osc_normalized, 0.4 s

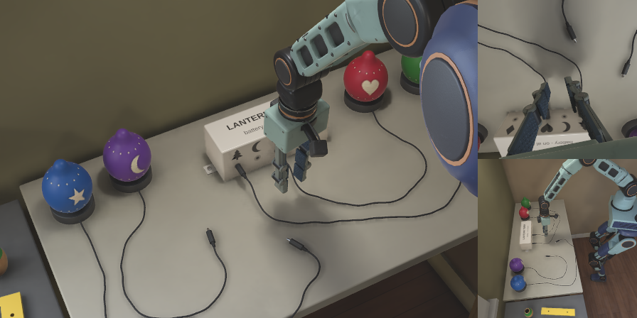R 557 184 85, 6 3 -100, -47 88 0, 32. Base. Camera -324 402 1133, 66 -9 -74, -18 -98 -3

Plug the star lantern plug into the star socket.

[-0.470, 0.029, -0.079, 0.004, 0.001, 0.257, 0.54, 0.000, 0.000, 0.000]
